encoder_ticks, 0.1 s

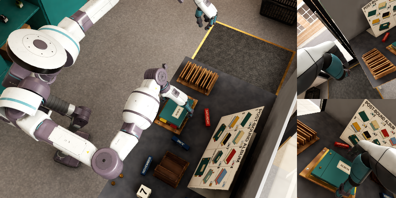R joints 129 20 -83 102 57 -100 89, 775 73 939, -1 -2 -100, 97 -23 0, 119, tips 22 -22 148, 30 129 154, 5 133 153. L joints -38 116 101 82 91 -79 5, 820 476 1123, -1 -1 -100, -97 26 0, 2, tips 21 -41 153, 24 -74 155, 9 -54 92. Torso joints 275. Base. Camera 845 -683 2372, -14 47 -87, 97 25 -1
3514,2280,1102,3206,2692,913,3063,119,22,-22,148,30,129,154,5,133,153,1612,3364,3202,2986,3086,1148,2101,2,21,-41,153,24,-74,155,9,-54,92,275,0,0,2048

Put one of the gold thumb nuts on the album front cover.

3532,2275,1124,3196,2711,893,3047,119,22,-28,143,30,139,148,5,142,147,1612,3364,3202,2985,3086,1148,2101,2,22,-41,153,24,-74,155,9,-54,93,275,0,0,2048
